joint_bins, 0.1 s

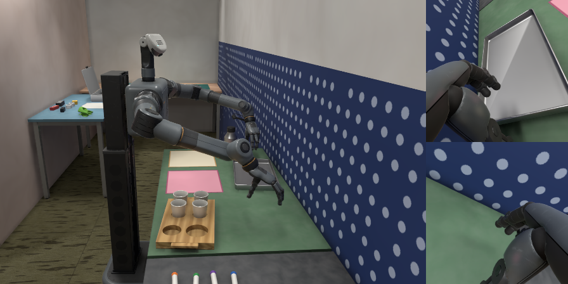R joints 16 92 -39 106 54 -39 55, 563 -477 130, 0 1 -100, 97 -23 0, 96, tips 17 -13 122, 29 106 123, 6 107 125, -18 107 121. L joints 51 66 -56 92 107 -55 -49, 598 223 109, 0 -1 -100, -30 95 -1, 83, tips 17 3 124, 28 -96 125, 6 -96 124, -13 -40 66. Torso joints 666. Base. Camera 327 -1659 736, 2 95 -31, 100 -2 2

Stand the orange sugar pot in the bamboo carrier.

128 128 128 128 128 128 128 255 128 128 128 128 128 128 128 128 128 128 128 128 126 128 132 116 135 116 108 220 128 128 128 128 128 128 128 128 128 128 128 128 128 128 128 128
